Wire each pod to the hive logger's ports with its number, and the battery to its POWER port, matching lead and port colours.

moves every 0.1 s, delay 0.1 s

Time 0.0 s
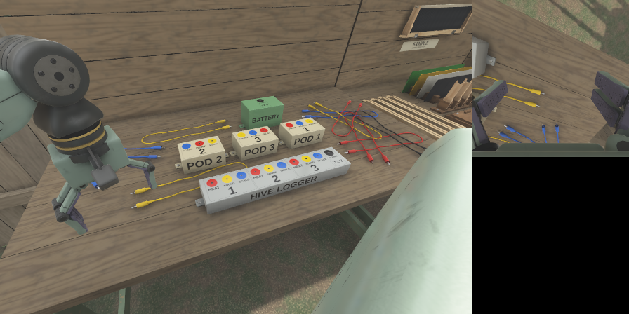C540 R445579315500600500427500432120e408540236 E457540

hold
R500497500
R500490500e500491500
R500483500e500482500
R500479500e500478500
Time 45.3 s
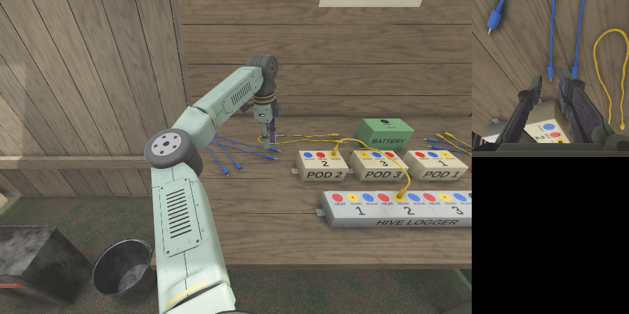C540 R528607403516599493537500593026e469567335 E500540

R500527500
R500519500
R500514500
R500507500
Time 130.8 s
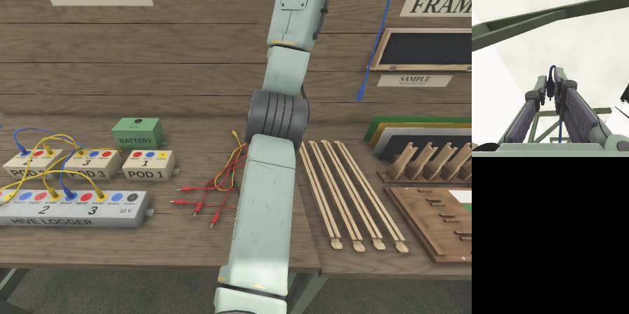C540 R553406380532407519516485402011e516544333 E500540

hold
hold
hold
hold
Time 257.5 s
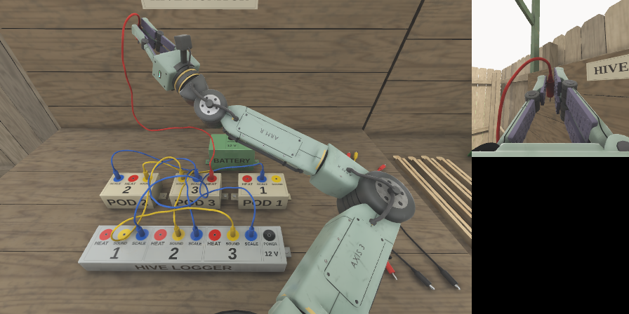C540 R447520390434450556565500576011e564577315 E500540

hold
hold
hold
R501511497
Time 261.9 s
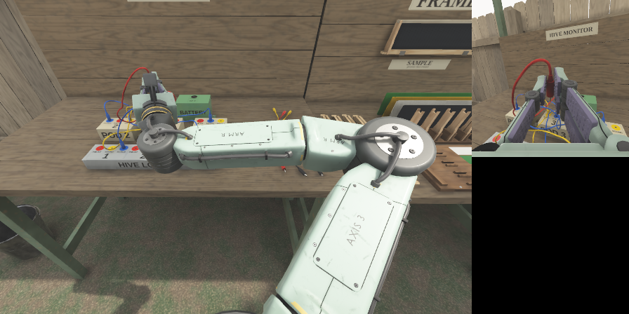C540 R446547385465485593593508536011e557550315 E500540

hold
hold
R496511499496505498500e488504511
R492523496491510496500e475507522
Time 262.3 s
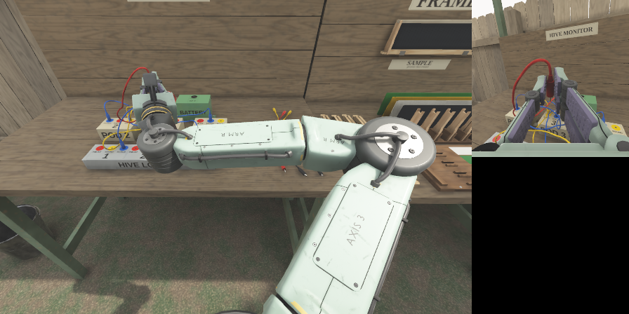C540 R446547385466486593593508535011e556550315 E500540

R491538493488514495500e466505527
R494548492487516494500
R497554495487516494500
R499556501487514494500
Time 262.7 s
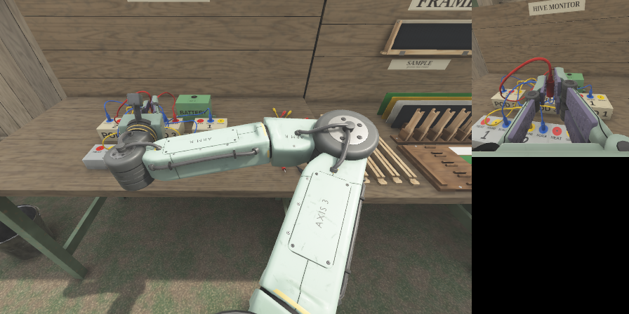C540 R443565383485504599599505515011e544552325 E500540

R499554511490510496500
R498550519494506497500
R498542525497503499500
R499531526
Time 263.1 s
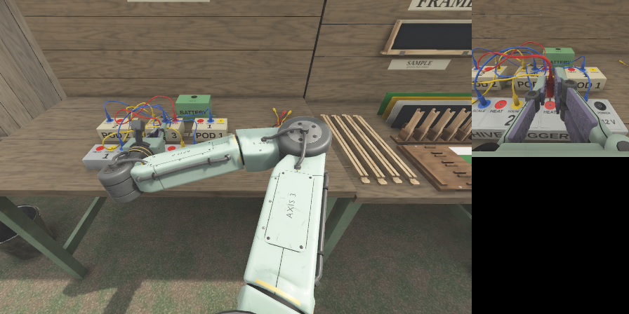C540 R442587388499517599600500501011e532559333 E500540

R501521526499500500500
R501512523e498504501
R500504514
hold
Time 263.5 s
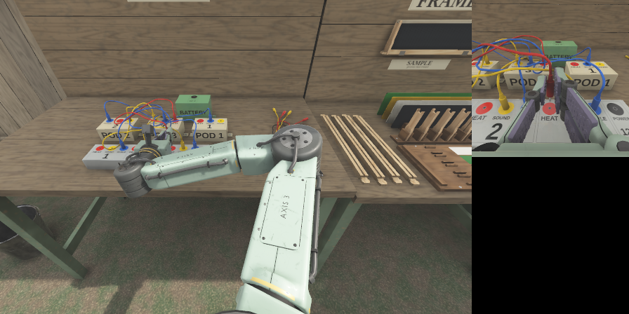C540 R442595399500517598600500500011e530565335 E500540

hold
R500500500
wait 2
R499500500
R499500501
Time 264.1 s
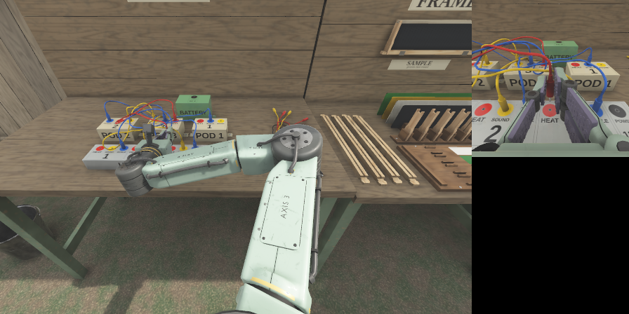C540 R442595399499518598600500501011e531564335 E500540

hold
hold
hold
R500507499505500500500
R500514498509500499500
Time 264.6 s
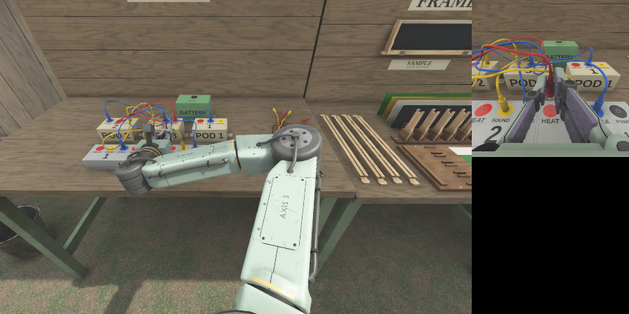C540 R442595399499518598600500501011e530565335 E500540

R500516498509500499500
R500514499506500500500
R500512499
R500510499
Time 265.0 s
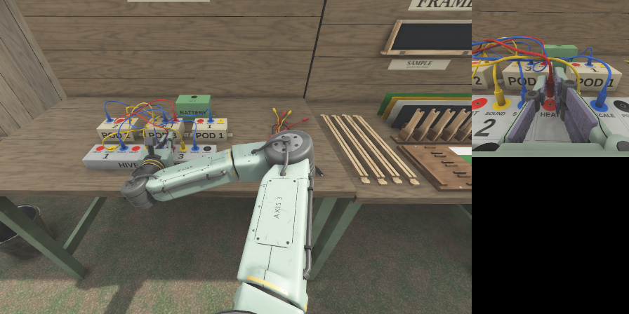C540 R442601399499506600600499501011e528569336 E500540

hold
hold
hold
R499506501499500500500
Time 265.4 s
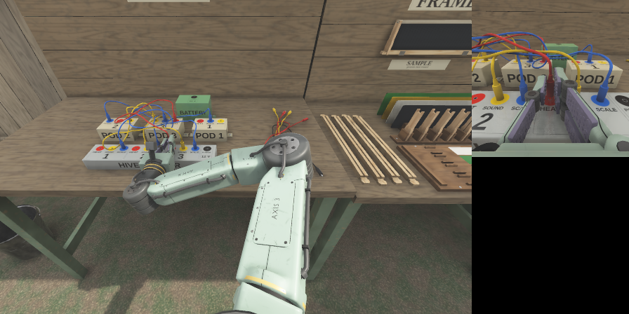C540 R442603398500505600600499500011e528571337 E500540

R499510501498500500500
R500513501496500500500
R500515501495499500500
R500513501
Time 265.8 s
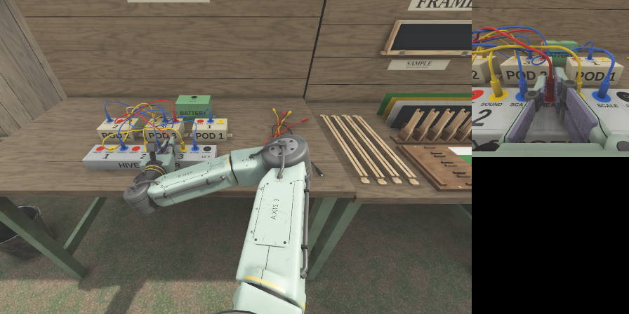C540 R442606399500507600600499500011e527572337 E500540

hold
R499506500499500500500
R499501500501500500500
R499499500
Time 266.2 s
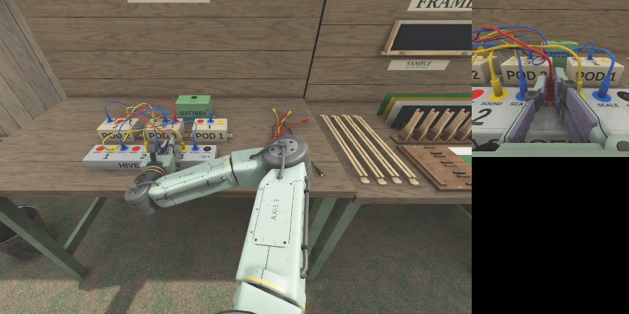C540 R442606398500505600600499500011e527572337 E500540

hold
hold
R500499500501500500515
hold
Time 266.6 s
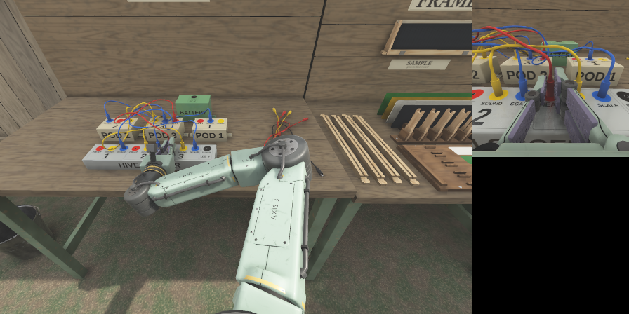C540 R442605398500506600600499500011e527572337 E500540

hold
hold
hold
hold
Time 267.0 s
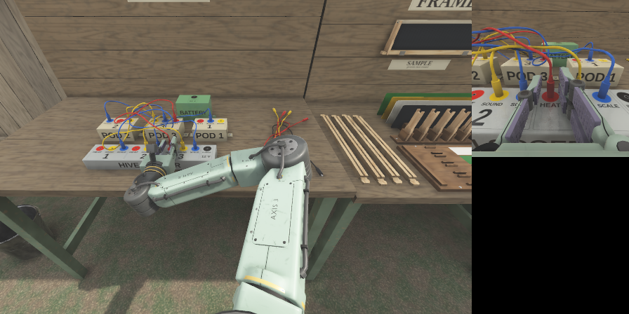C540 R442605398500505600600499500026e527572337 E500540

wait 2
R500495489
R502489477500500501500e504491498
R508479465500500504500
R516472462500500508500
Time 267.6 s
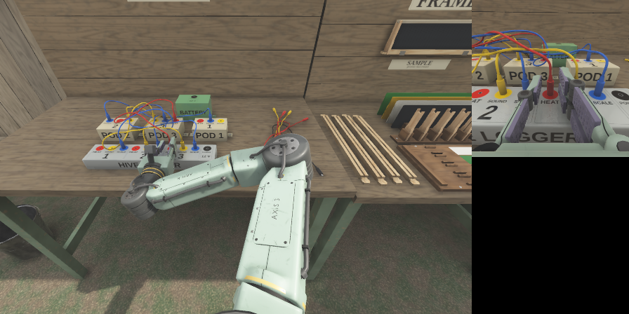C540 R442603393499505600600500501026e528570336 E500540

R525467480500501514500
R532467504498502518500
R540474519491502517500
R548481521484501514500
